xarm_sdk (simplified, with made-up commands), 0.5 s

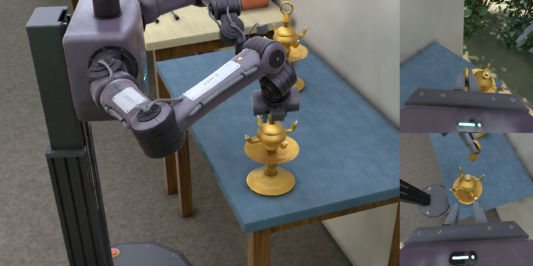R 474 -218 1094, 3 57 -82, 100 3 6, 33. L 510 -24 1075, 59 -53 -61, -67 -74 -1, 6. Base. Camera 307 -1537 1910, -1 84 -54, 100 -1 -4
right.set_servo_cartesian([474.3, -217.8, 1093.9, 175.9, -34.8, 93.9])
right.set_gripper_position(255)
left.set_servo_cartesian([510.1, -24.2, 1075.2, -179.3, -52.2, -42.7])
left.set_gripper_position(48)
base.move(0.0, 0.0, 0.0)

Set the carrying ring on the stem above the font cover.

right.set_servo_cartesian([473.9, -217.4, 1093.9, 175.9, -34.7, 93.9])
left.set_servo_cartesian([510.6, -49.5, 1087.3, -179.4, -52.2, -42.8])
left.set_gripper_position(0)
base.move(-0.1, 0.1, 0.0)
